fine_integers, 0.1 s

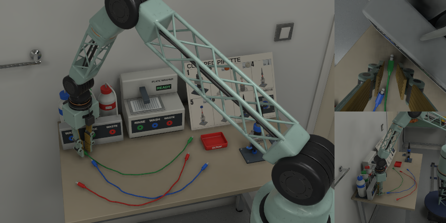R 594 -680 33, 4 -6 -100, -82 -57 0, 30. Camera 565 694 1230, -18 -78 -60, -97 23 0
59385,-68042,3282,27587,-14372,1024,2951

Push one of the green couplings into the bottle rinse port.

59379,-68051,2583,27505,-14337,1224,2951
